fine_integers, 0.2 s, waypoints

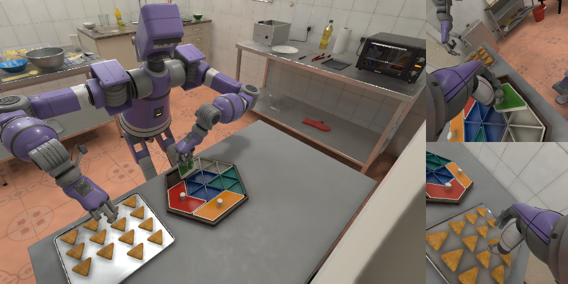R 435 -422 1006, 0 0 -100, 94 33 0, 49, tips 15 15 124, 24 80 125, 7 79 125, -10 40 66. L 370 -74 965, 0 1 -100, 13 99 1, 11, tips 15 -32 124, 24 -59 126, 7 -59 125, -10 -44 55. Base. Camera 949 -449 1602, -58 53 -62, 66 75 2
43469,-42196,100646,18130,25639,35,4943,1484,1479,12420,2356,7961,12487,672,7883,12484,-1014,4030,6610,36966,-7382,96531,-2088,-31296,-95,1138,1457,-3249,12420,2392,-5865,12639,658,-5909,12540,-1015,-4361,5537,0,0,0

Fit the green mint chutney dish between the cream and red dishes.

43439,-42216,100706,18106,25636,32,4971,1495,1455,12420,2354,7972,12486,676,7889,12480,-1016,4029,6620,36761,-11472,96331,-3323,-31262,62,0,1571,-4425,12130,2228,-5071,12388,628,-5412,12338,-1014,-4368,5537,-6,-4,0
